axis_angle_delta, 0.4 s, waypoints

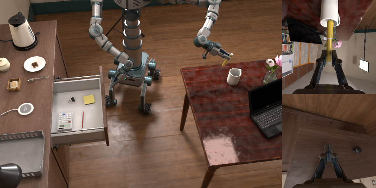R 520 -18 101, 42 -51 -75, 76 65 -1, 0. L 349 734 400, -2 90 -44, -100 -3 0, 15. Base. Camera 1904 500 1834, -61 -13 -78, -22 97 1

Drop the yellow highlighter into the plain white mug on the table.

right position: -0.1 0.0 0.1; rotation: -0.59 0.73 -0.33 0.1; gripper: 0.1
left position: 0.1 8.6 -2.6; rotation: 0.35 -0.89 0.28 0.6; gripper: 0.0
base: 0.0 0.0 0.0
